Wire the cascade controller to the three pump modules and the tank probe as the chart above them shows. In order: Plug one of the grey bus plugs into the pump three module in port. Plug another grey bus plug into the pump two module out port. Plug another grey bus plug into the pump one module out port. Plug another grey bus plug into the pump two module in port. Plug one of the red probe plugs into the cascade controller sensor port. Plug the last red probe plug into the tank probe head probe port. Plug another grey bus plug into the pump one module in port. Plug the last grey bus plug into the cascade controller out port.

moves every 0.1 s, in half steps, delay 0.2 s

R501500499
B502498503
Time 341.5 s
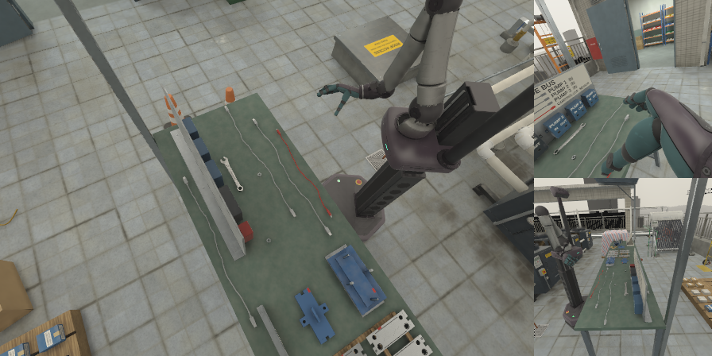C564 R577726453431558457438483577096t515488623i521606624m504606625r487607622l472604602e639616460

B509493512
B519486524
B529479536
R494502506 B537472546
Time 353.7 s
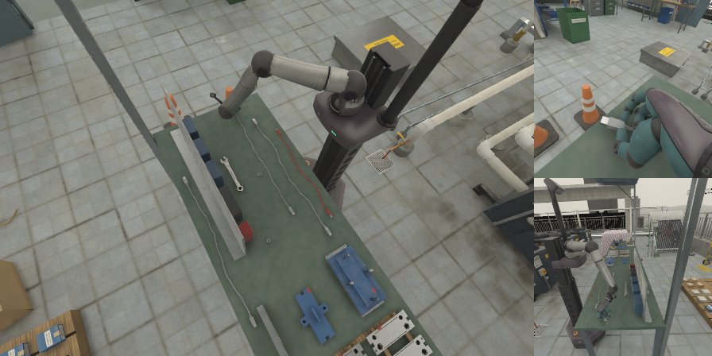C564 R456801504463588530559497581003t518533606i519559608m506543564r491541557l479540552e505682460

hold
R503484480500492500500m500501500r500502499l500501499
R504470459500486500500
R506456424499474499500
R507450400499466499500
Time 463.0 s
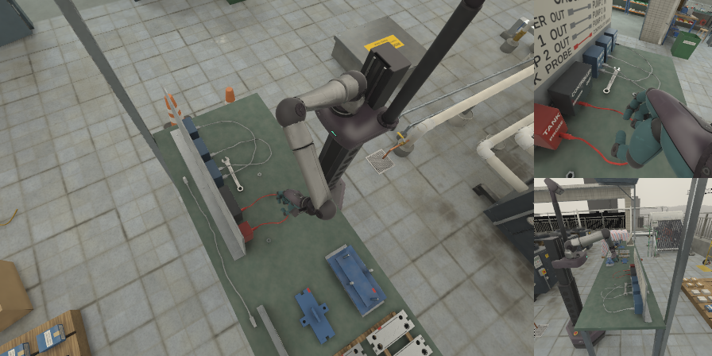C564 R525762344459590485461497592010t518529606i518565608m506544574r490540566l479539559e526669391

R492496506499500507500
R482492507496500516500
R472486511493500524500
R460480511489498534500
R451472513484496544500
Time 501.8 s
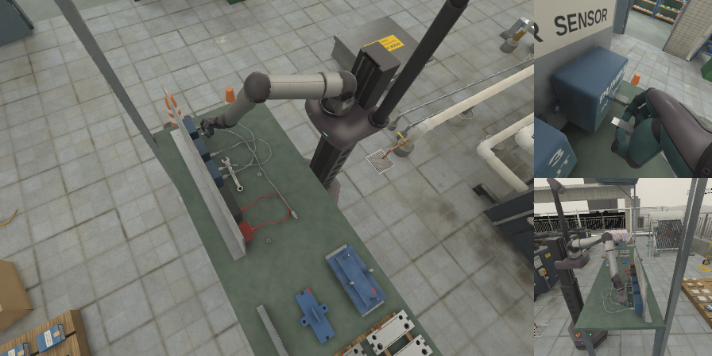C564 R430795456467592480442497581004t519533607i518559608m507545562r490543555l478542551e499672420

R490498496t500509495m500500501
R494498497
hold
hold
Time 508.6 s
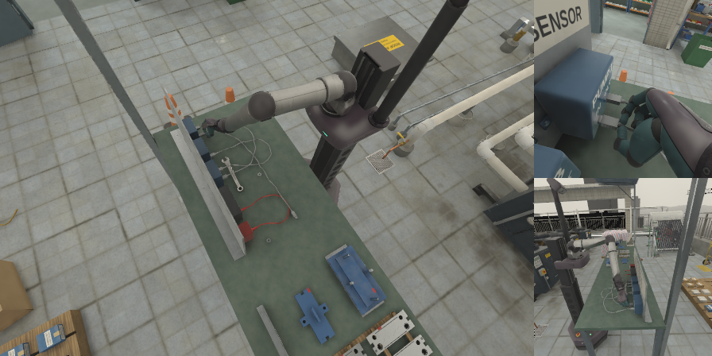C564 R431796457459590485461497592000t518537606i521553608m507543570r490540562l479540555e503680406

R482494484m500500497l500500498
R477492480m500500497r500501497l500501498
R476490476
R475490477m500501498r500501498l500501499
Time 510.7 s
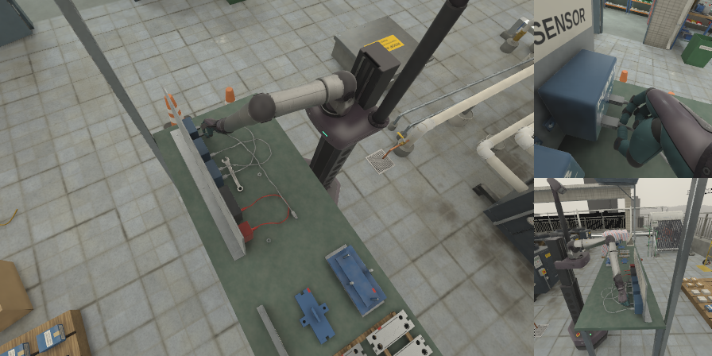C564 R430796456458590485461497592000t518536606i520555608m507544568r490541559l478540554e504680405

Rt500498499r500500502l500500502
Rl500500502
R503496503r500500501l500500501
R508484506i500499500
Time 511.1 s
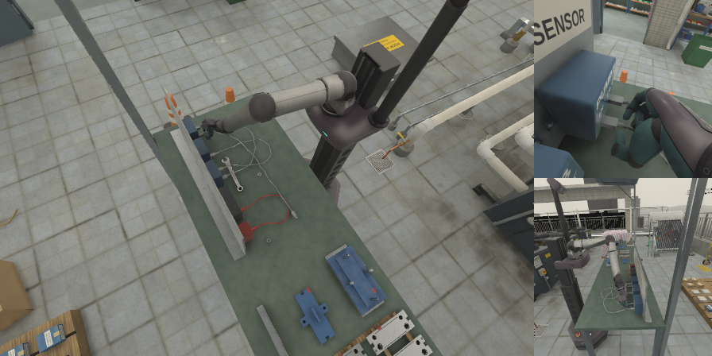C564 R430796456458590485461497592010t518529607i517565608m507544574r490540566l479539559e504680406

R516470510500498500500
R530458516500486500500
R542452511500472500500
R565460483500462500500
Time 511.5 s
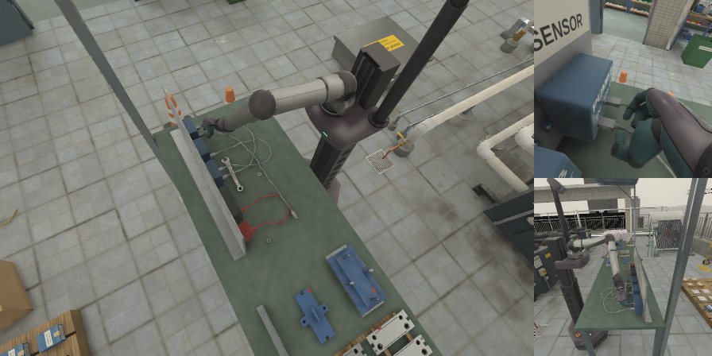C564 R433792457459590484458497591010t518529606i518565608m507544574r490540566l479539560e503675409

R585472446499458501500
R600484414499456501500e513444524
R609492400499458501500e516462499
R610496395497458500500e517474480
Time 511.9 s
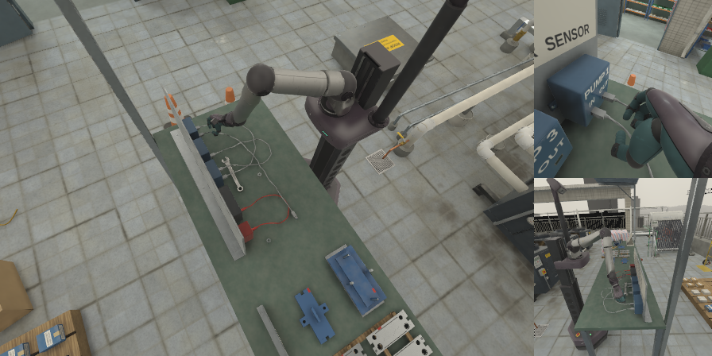C564 R444788452463590477442496581010t518529606i518564608m507544574r490540566l479539560e502661421

R612498397497458500500e517484472
R612498397497458500500e517490466
R612500397500460500500
R612502397500460500500
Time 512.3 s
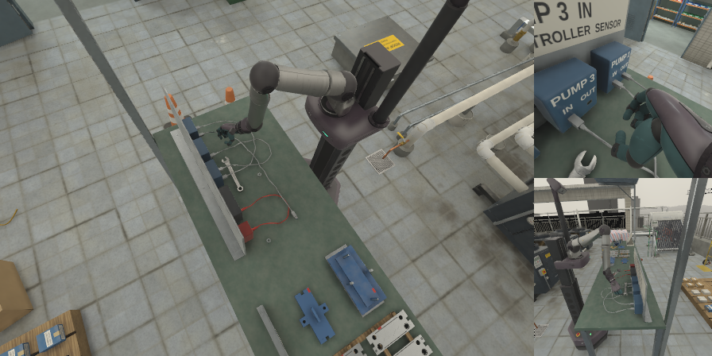C564 R460787435468590469425497566010t518529606i518564608m507544574r490540566l479539560e505658417

R610504398500460500500
R612506400499458499500
R612506400497458500500
R610508398497456500500
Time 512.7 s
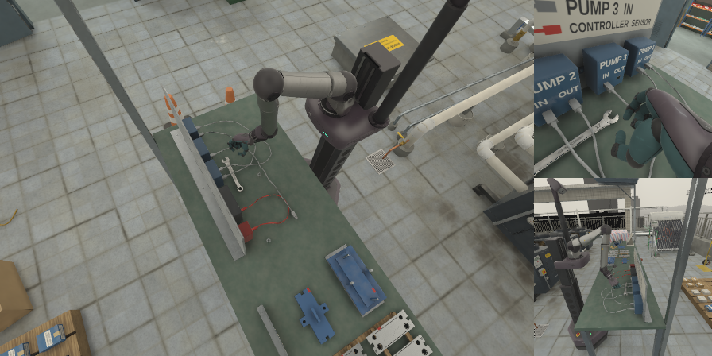C564 R480788416477590462411497546010t518529606i518564608m507544574r490540566l479539560e508659409

R610508398499456501500
R610510398500454500500e537530429
R612514400500452500500e540530426
R609514400500452500500e544530428
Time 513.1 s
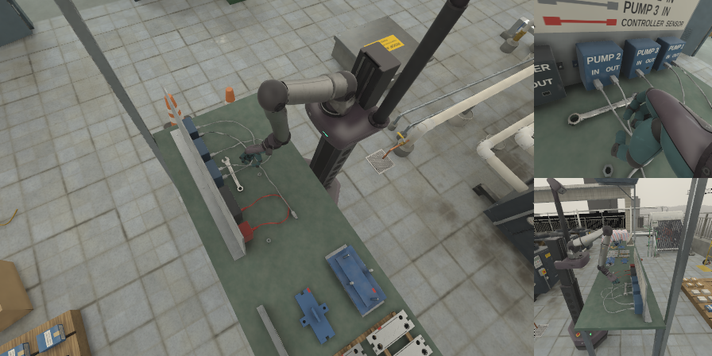C564 R497789400486590458403496524010t518529606i518564608m507544574r490540566l479539560e512662399

R610516398499452499500e547528431
R609518400499452499500e551528432
R610520398499452499500
R609520400499452501500
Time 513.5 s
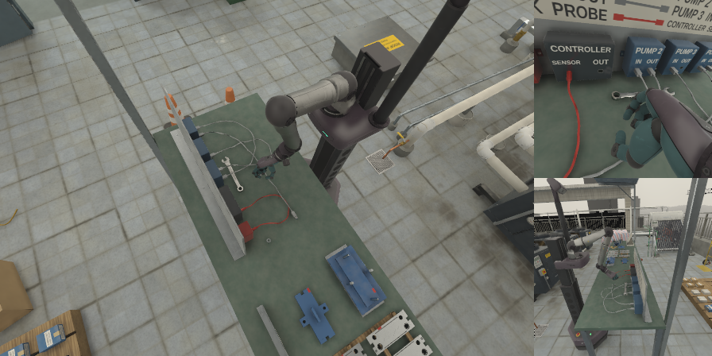C564 R514792384498590456400497498010t518529606i518564608m507544574r490540566l479539560e520667388

R609518400499452501500
R606518402500452500500
R602516407499454499500
R586514422499462499500
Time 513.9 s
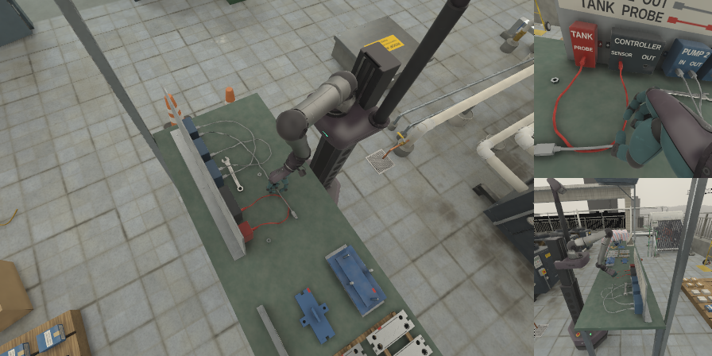C564 R531795367509590457404496473010t518529606i518564608m507544574r490540566l479539560e529670378

R566510442499472499500
R541506465500482500500
hold
hold
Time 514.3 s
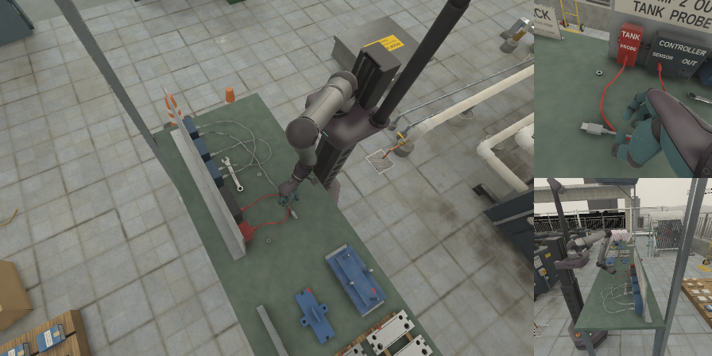C564 R541797358516590458409497459010t518529606i518564608m507544574r490540566l479539560e535671373

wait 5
R499498504
hold
hold
hold
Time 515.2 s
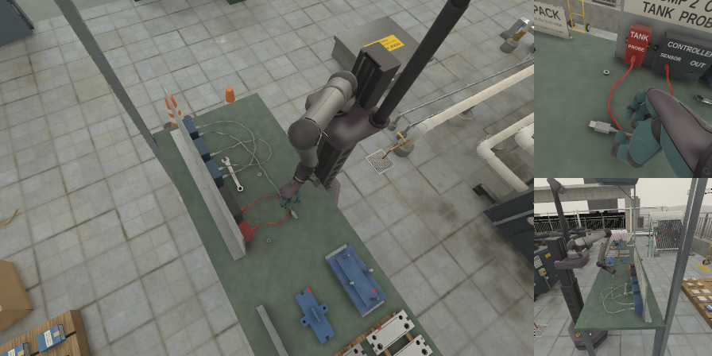C564 R542797358516590459410497458010t518529606i518564608m507544574r490540566l479539560e536671373

R506510489499494499500e511508492
R513520473497486500500e513516487
R517532463497480500500
R517538463500480500500
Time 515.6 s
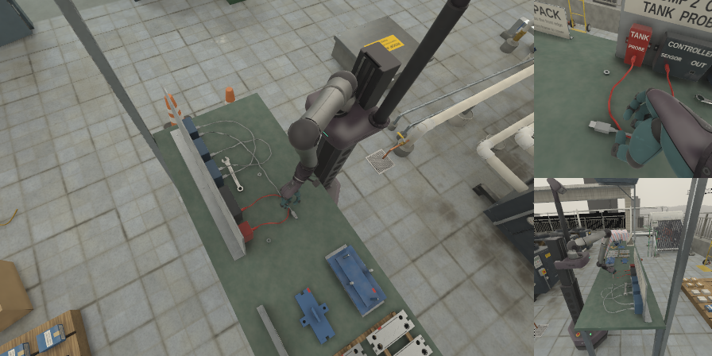C564 R542799355518589459411497454010t518529606i518564608m507544574r490540566l479539560e537672372

R511542475500486500500
R507540484
R504528493
hold
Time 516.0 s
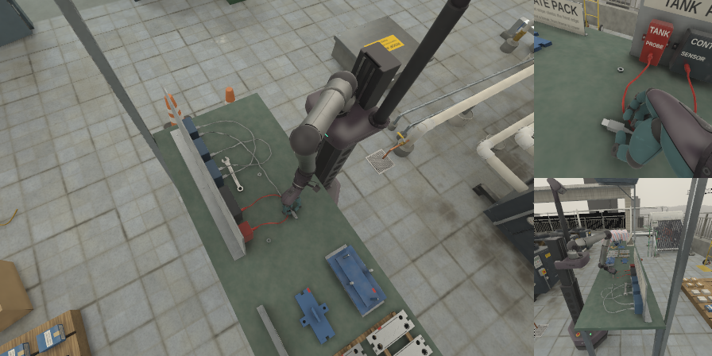C564 R544805351521589460415497448010t518529606i518564608m507544574r490540566l479539560e538678370

R501506501
hold
Rt500505500i501495500
hold
hold
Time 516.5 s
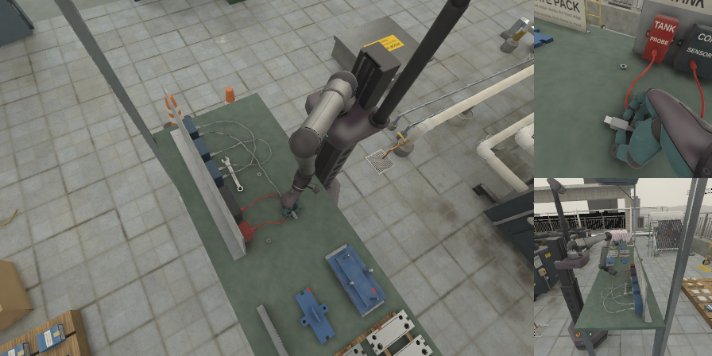C564 R544807351521589460415497447009t518529606i518564608m507544574r490540566l479539560e538680370

Rt499500500i499500500
Rt500504497i501493497m500500499r500500499l500500499
Rt501512494i503486493m500500497r500500497l501500497
Rt502518490i504482489
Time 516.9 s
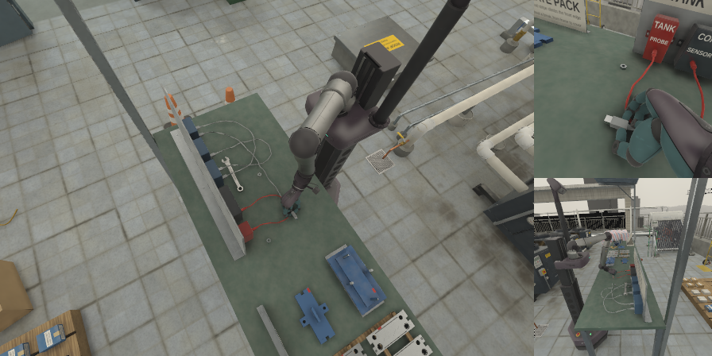C564 R544807351521589460415496447004t518533606i518561608m507544574r490540566l478539559e538680370

R501492501i503482489m500500497r500500497l501501497
R501482501t502518490m500500497r500500497l501500498
R501468501m500500497r500500497l500500498
R501458504t501515492i503485492m500500497r500500497l500500498
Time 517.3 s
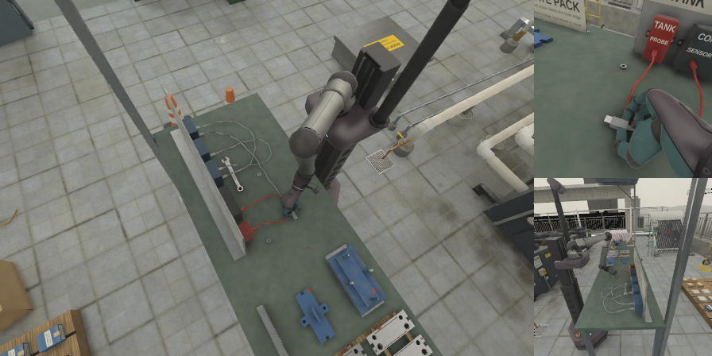C564 R544805351521589460415497447003t518533607i518559608m507544569r490540562l479540555e538679370

R500462503t500511494i502489494m500500497r500500497l500500498
Rt500509495i502491495m500500497l500501498
Rm500500497r500501497l500501498
Rm500500497l500501498
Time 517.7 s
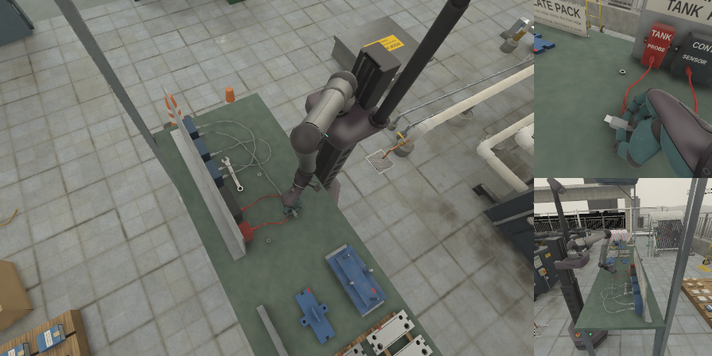C564 R544801351521589460415497447003t518533607i518559608m507544566r490540559l479540553e538673371

hold
Rm500501499r499501499l500501499
R499496504
R490490507500506500500
R477480514500516500500r500502499
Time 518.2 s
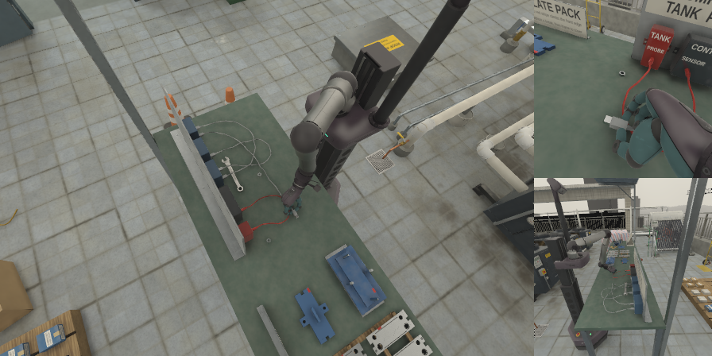C564 R544800351521589460415497447004t518533606i519559608m507545563r490542556l478542551e538673371

R460468523500528500500
R445460530500538500500
R435460534499544501500
R431464535499548501500
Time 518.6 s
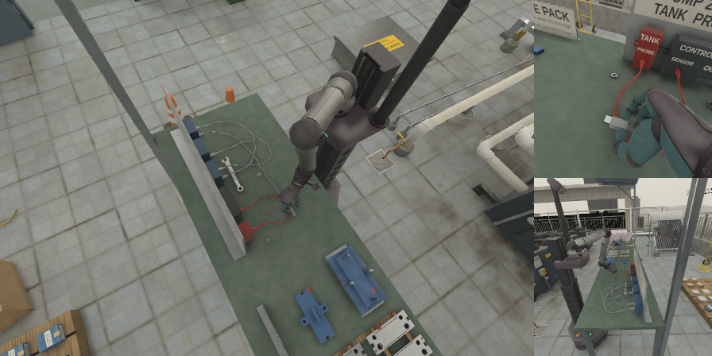C564 R539796353516589458409497458004t518533606i519559608m507545563r490543555l478542551e536669373

R435474534499550501500
R443480531499552499500
R448488530499552499500e497486508
R448492530500552500500
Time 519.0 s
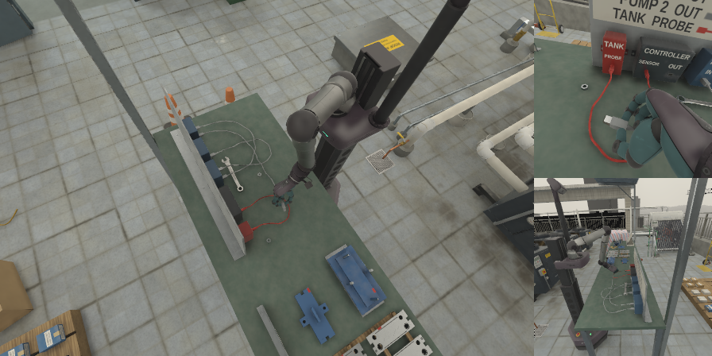C564 R528792358505589455402496483004t518533606i519559608m507545563r490543555l478542551e534664377

R446498528500550500500
R448500527500550500500
R448500527500550500500
R446500528500552500500
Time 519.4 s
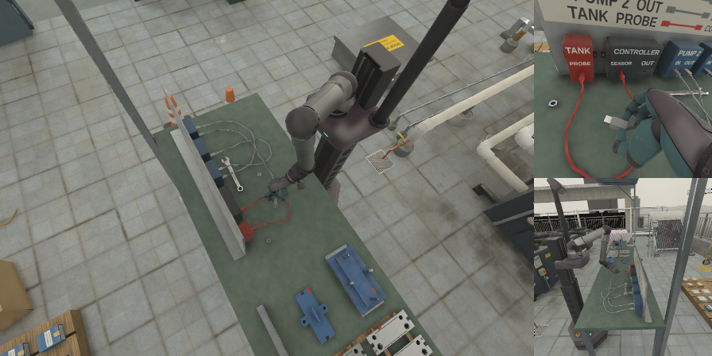C564 R520791362493589455401497510004t518533606i519559608m507545563r490543555l478542551e533663378

R446500528500552500500
R446502528499552501500
R446502528499550501500
R446502528500550500500
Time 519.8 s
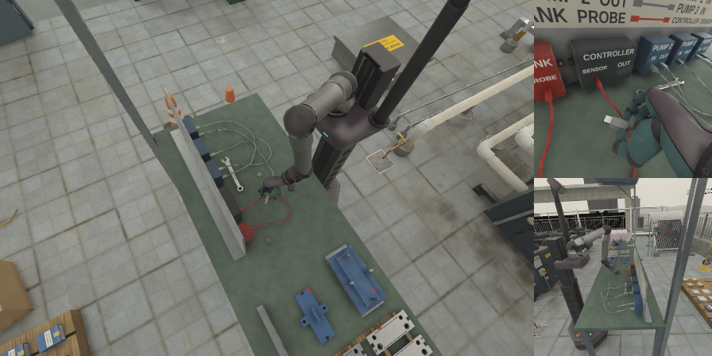C564 R511791366480589458407497537004t518533606i519559608m507545563r490543555l478542551e531662379

R445502527500550500500
R445500527500552500500
R446502525500552500500
R446502525500552500500
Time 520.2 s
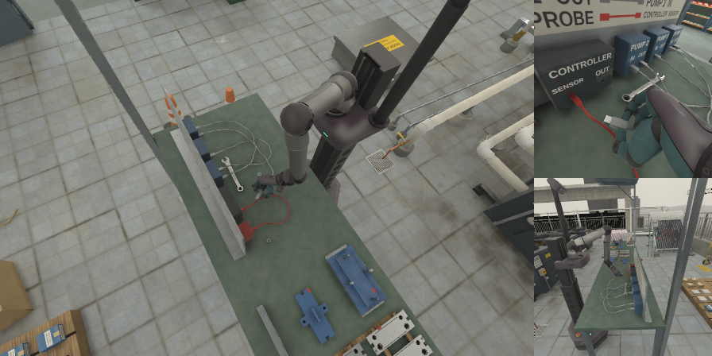C564 R500792371468589466423497563004t518533606i519559608m507545563r490543555l478542551e528663381

R446504520500550500500
R446504514500548500500
R441508506500540500500
R435512497500528500500
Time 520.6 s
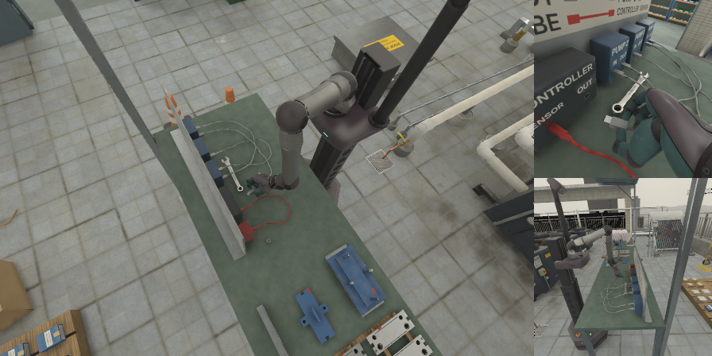C564 R492793374460589476442497582004t518533606i519559608m507545563r490543555l478542551e525664384

R435514489
R443514486
R463508489
R480504494
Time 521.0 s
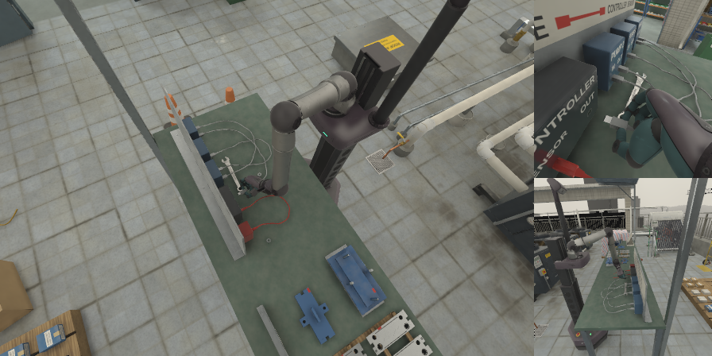C564 R483795373458589480450496587004t518533606i519559608m507545563r490543555l478542551e521668386

R493500499
hold
hold
hold
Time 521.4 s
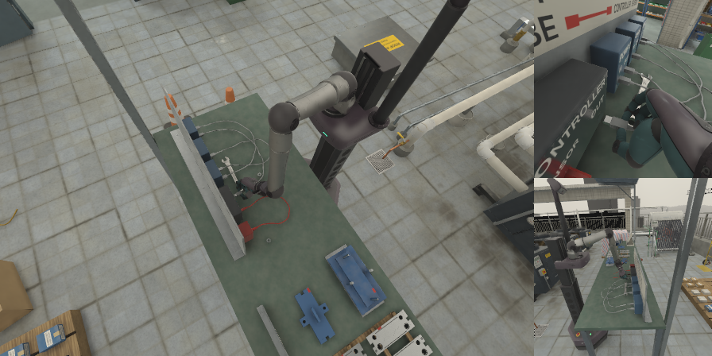C564 R480796372458589480450496587004t518533606i519559608m507545563r490543555l478542551e520669386

R497498500499502501500
R494498500
R492498497
R492498497500502500500
R489498494
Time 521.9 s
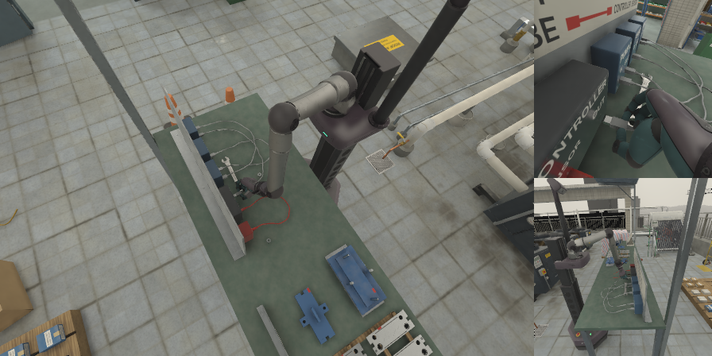C564 R479795371458588480451497587004t518533606i519559608m507545563r490543555l478542551e520669387

R487498496
R486498494
R486498494
R486498494
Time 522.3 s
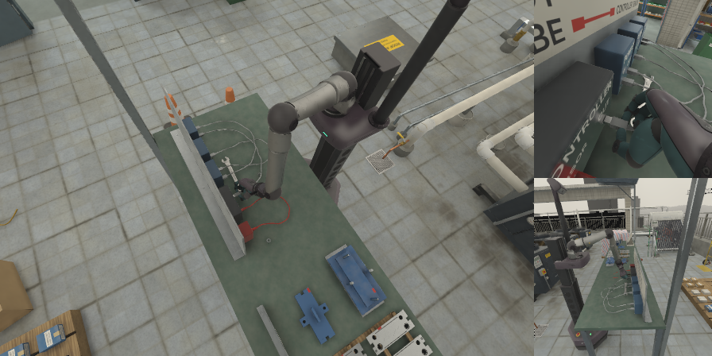C564 R478795370458588480451496587004t518533606i519559608m507545563r490543555l478542551e519670387

R484498493t502510496i501490495
Rt503512494i502488493
Rt504514493i503487492
Rt503516492i503485491
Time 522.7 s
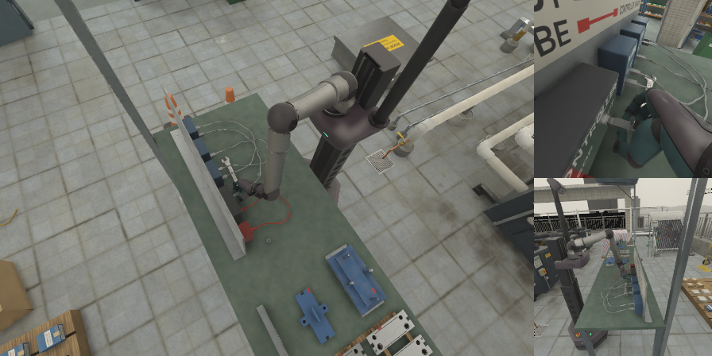C564 R476796369458589480452496587003t517533606i518559608m507545563r490543555l478542551e519670387

Rt504517491i502483490
Rt502519489i500481488
hold
hold
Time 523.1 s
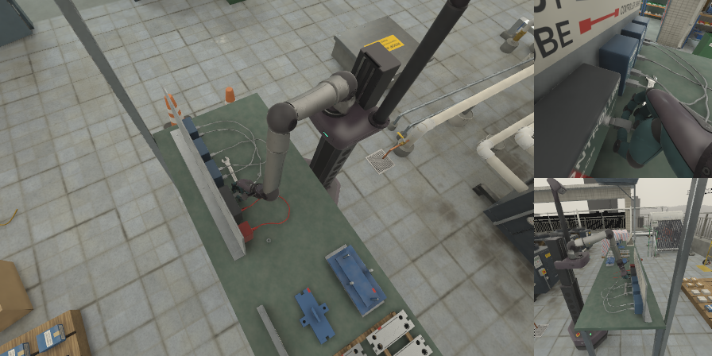C564 R476796369458588480452496587003t517534606i518559608m507545563r490543555l478542551e519670387

Rt504522486i505479485
R499498501t505529479i507473478
Rt505530477i507472476
R497498500
R496496499i507471476
